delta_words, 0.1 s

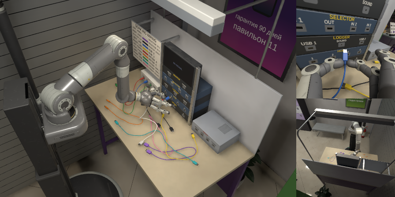R 108 1200 1263, 96 24 12, 14 -6 -99, 7, tips 0 -17 159, 30 95 176, 0 13 160, -30 95 176. Camera 1338, 0 69 73, 100 0 0

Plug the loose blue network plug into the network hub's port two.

R right 1 down 9 away 7 tipnear 3 ccw 4 tipleft 7 close 7t500507496i500500500m500487493r500499501
